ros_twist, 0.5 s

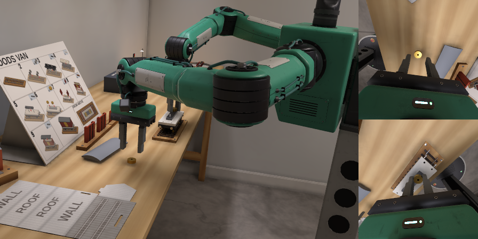R 471 171 76, -1 0 -100, -39 -92 0, 24. L 421 497 51, 0 -1 -100, 98 18 0, 41. Base. Camera -123 1309 463, 42 -85 -32, -88 -47 8

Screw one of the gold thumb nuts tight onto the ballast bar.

right_twist: {linear: {x: 0.000, y: 0.000, z: 0.001}, angular: {x: -0.01, y: -0.01, z: -1.43}}
right_gripper: {position: 0.019}
left_twist: {linear: {x: 0.000, y: 0.000, z: 0.000}, angular: {x: 0.00, y: 0.00, z: 0.00}}
left_gripper: {position: 0.041}
cmd_vel: {linear: {x: 0.000, y: 0.000}, angular: {z: 0.000}}
